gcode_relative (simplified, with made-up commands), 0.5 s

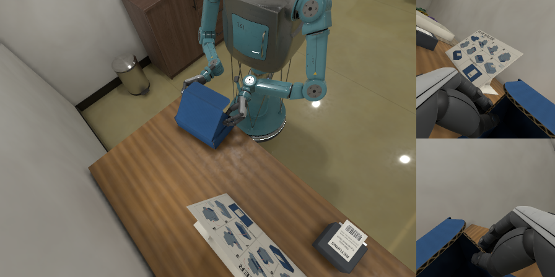R 513 -95 119, 87 42 -24, 45 -89 6, 0, tips 18 40 123, 21 53 125, 7 54 126. L 510 140 121, 90 -38 -23, -40 -91 -7, 0, tips 18 -40 123, 22 -55 127, 6 -55 127. Base. Camera 886 517 960, -27 -40 -88, -64 75 -14

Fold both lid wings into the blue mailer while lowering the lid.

T1 G91 G1 X5.8 Y-0.9 Z-6.1 A-0.1 B-0.4 C1.7 S0.1
T1 M100 (thumb) -1.4 -15.3 10.3
T1 M100 (index) 1.1 11.2 7.3
T1 M100 (middle) -0.2 7.6 5.6
T2 G91 G1 X5.2 Y1.6 Z-5.5 A0.0 B-0.2 C-1.4 S0.0
T2 M100 (thumb) -2.8 6.6 4.9
T2 M100 (index) 0.7 -1.9 2.0
T2 M100 (middle) 0.1 -2.2 1.4
